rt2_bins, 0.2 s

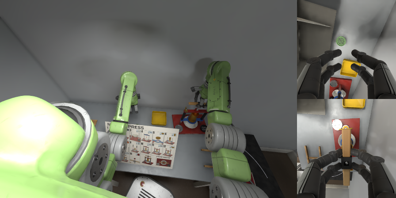R 641 -40 282, 0 0 -100, 89 45 0, 12, tips 18 -14 146, 18 15 146, -18 17 146, -18 -18 146. L 442 328 229, 0 0 -100, 82 57 0, 21, tips 19 18 147, 18 -19 147, -18 -19 147, -18 19 147. Base. Head 28 50. Camera 103 37 855, 56 30 -77, 47 -88 0

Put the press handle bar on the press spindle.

0 128 128 124 128 128 130 255 128 128 128 128 128 128 128 128 128 128 128 128 128 128 128 128 128 128 213 128 128 128 128 128 128 128 128 128 128 128 128 128 128 128 128 128
